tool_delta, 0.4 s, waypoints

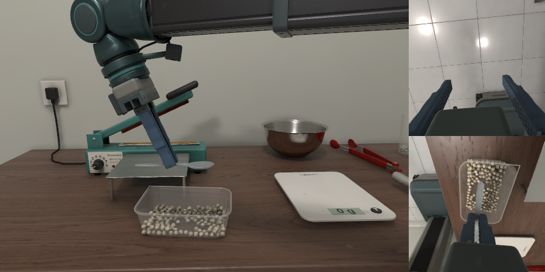R -60 147 431, 39 92 -4, 10 0 99, 6. L -264 166 -161, 0 100 0, -1 0 100, 80. Camera 277, 0 24 97, 100 2 0

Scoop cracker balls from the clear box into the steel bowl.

R513503511500528500494 L500500499500500500500
